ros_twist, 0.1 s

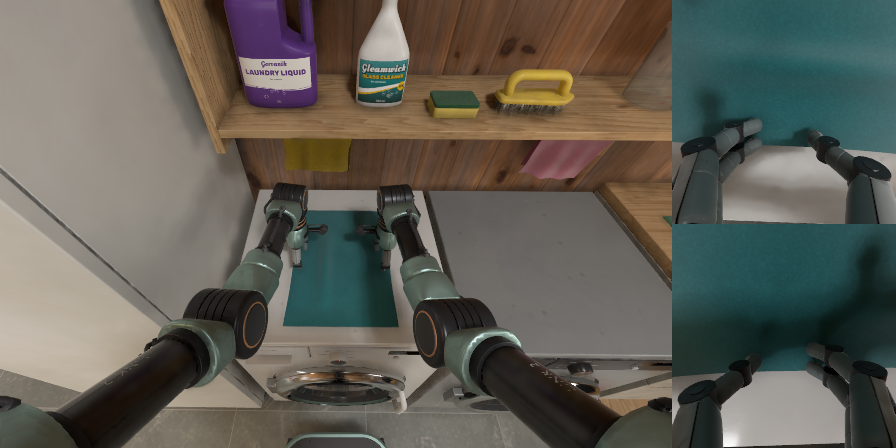R 601 -136 876, 0 0 -100, 100 -1 0, 48, tips 0 -33 145, 12 32 147, -12 32 147. L 607 103 877, 0 0 -100, -100 1 0, 48, tips 0 33 145, 12 -32 146, -12 -32 146. Base. Head 0 50. Camera 132 0 1586, 64 0 -77, 0 -100 0

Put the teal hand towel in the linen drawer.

right_twist: {linear: {x: 0.000, y: 0.000, z: 0.000}, angular: {x: 0.00, y: 0.00, z: 0.00}}
right_gripper: {position: 0.048}
right_thumb: {thumb_x: 0.000, thumb_y: 0.000, thumb_z: 0.000}
right_index: {index_x: 0.000, index_y: 0.000, index_z: 0.000}
right_middle: {middle_x: 0.000, middle_y: 0.000, middle_z: 0.000}
left_twist: {linear: {x: 0.000, y: 0.000, z: 0.000}, angular: {x: 0.00, y: 0.00, z: 0.00}}
left_gripper: {position: 0.048}
left_thumb: {thumb_x: 0.000, thumb_y: 0.000, thumb_z: 0.000}
left_index: {index_x: 0.000, index_y: 0.000, index_z: 0.000}
left_middle: {middle_x: 0.000, middle_y: 0.000, middle_z: 0.000}
cmd_vel: {linear: {x: 0.000, y: 0.000}, angular: {z: 0.00}}
head: {pan: 0.00, tilt: 0.00}
